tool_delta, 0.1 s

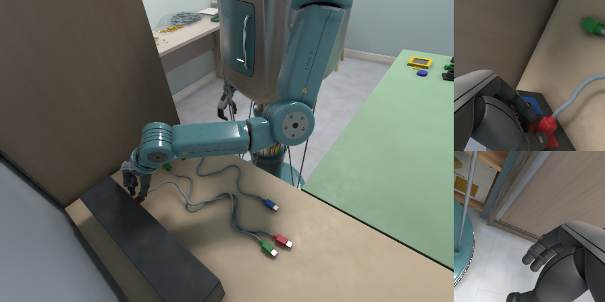R -54 729 1005, 26 96 13, -86 29 -43, 43, tips 15 18 124, 21 76 125, 4 76 125. L -295 490 349, -24 91 -34, 79 -2 -61, 9, tips 16 -31 123, 16 -65 125, 6 -45 63. Base. Camera 1339, -7 70 71, 99 10 0

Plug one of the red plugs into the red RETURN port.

R500500500500500500501t500500500i500500500m500500500 L487501472500501500522t500517501i499486500m500502508 B500500500
